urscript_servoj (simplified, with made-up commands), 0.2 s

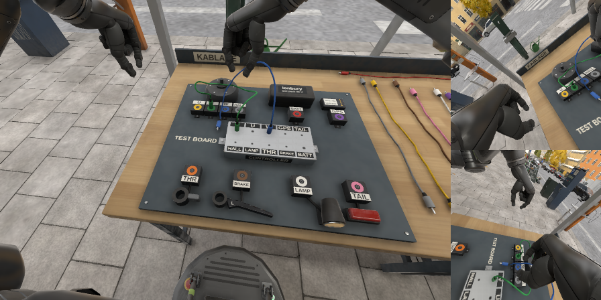R joints 113 22 -79 79 112 -70 -4, 522 31 203, -14 8 -99, 39 92 2, 9, tips 15 29 125, 15 64 125, 6 43 75, -10 40 67, -21 39 60. L joints 99 56 -54 110 72 -101 46, 506 269 205, 0 0 -100, -100 -1 0, 10, tips 15 -29 124, 15 -64 125, 6 -43 74, -10 -40 66, -22 -39 60. Torso joints 187. Base. Camera 150 11 418, 56 9 -82, 12 -99 -2
right: servoj([1.9698, 0.3784, -1.3873, 1.3718, 1.9598, -1.2268, -0.0765])
right: rq_move(230)
right: set_thumb([0.015, 0.029, 0.125])
right: set_index([0.015, 0.064, 0.125])
right: set_middle([0.006, 0.043, 0.075])
right: set_ring([-0.010, 0.040, 0.067])
right: set_little([-0.021, 0.039, 0.060])
left: servoj([1.7206, 0.9702, -0.9338, 1.9249, 1.2546, -1.7606, 0.8108])
left: rq_move(229)
left: set_thumb([0.015, -0.029, 0.124])
left: set_index([0.015, -0.064, 0.125])
left: set_middle([0.006, -0.043, 0.074])
left: set_ring([-0.010, -0.040, 0.066])
left: set_little([-0.022, -0.039, 0.060])
set_torso([0.187])
set_base([0.000, 0.000, 0.0000])

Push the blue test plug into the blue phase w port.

right: servoj([1.9087, 0.2868, -1.3869, 1.3032, 1.9785, -1.2002, -0.3183])
right: rq_move(229)
right: set_index([0.015, 0.065, 0.126])
right: set_middle([0.006, 0.043, 0.074])
right: set_ring([-0.010, 0.039, 0.066])
left: servoj([1.7203, 0.9700, -0.9340, 1.9243, 1.2551, -1.7600, 0.8098])
left: set_index([0.015, -0.065, 0.125])
left: set_little([-0.021, -0.039, 0.060])
set_base([0.000, 0.000, 0.0002])
